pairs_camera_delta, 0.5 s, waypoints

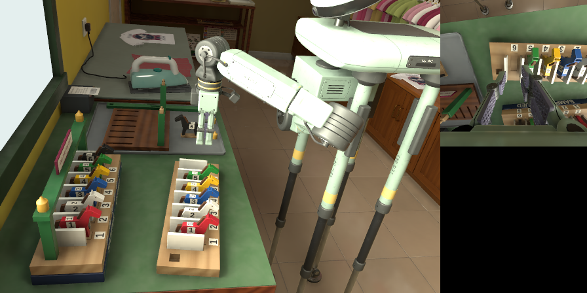R -45 -32 1049, -11 86 50, 3 51 -86, 30. Base. Camera 1524, 10 -86 -50

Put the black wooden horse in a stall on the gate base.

position x=-49 y=-90 z=+160 rotation rx=+0.3 ry=-2.3 rz=-1.3 | base forward=+0 left=+0 turn_left=+0.0
